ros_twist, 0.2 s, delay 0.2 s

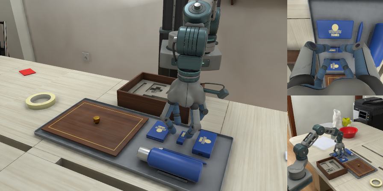R 674 -7 53, 0 0 -100, 43 -90 0, 47, tips 0 -33 158, 34 0 158, 0 33 158, -34 0 158. Base. Camera 1268 -64 465, -88 -9 -46, -11 99 1

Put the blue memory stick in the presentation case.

twist: {linear: {x: 0.000, y: -0.003, z: -0.063}, angular: {x: 0.00, y: 0.00, z: -0.03}}
gripper: {position: 0.039}
thumb: {thumb_x: 0.000, thumb_y: 0.002, thumb_z: -0.001}
index: {index_x: -0.001, index_y: 0.000, index_z: 0.000}
middle: {middle_x: 0.000, middle_y: -0.001, middle_z: 0.000}
ring: {ring_x: 0.001, ring_y: 0.000, ring_z: 0.000}
cmd_vel: {linear: {x: 0.000, y: 0.000}, angular: {z: 0.00}}
